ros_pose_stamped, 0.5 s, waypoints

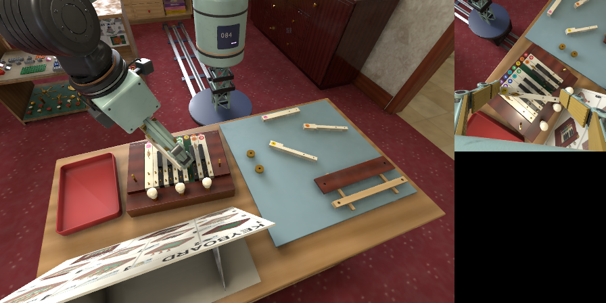R 850 -433 896, -12 27 -96, 90 44 2, 159. Camera 1246 -414 1332, -58 23 -78, 33 94 2
pose: {position: {x: 0.8497, y: -0.4327, z: 0.8958}, orientation: {x: -0.521, y: -0.840, z: -0.086, w: 0.122}}
gripper: {position: 0.1587}

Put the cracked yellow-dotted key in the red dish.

pose: {position: {x: 0.8487, y: -0.5146, z: 0.9002}, orientation: {x: -0.173, y: -0.984, z: -0.011, w: 0.041}}
gripper: {position: 0.1492}
